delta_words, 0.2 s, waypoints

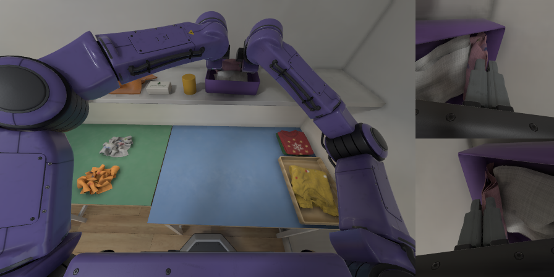R 141 224 573, 1 54 84, -8 84 -54, 6. L 35 212 566, 13 54 83, 2 -84 55, 4. Base. Head 0 50. Camera 715, 0 77 64, 100 0 0

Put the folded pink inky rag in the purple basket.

R down 21 near 29 tipnear 8 close 4 L right 1 down 19 near 28 tipnear 8 tipleft 1 open 2 B500500500
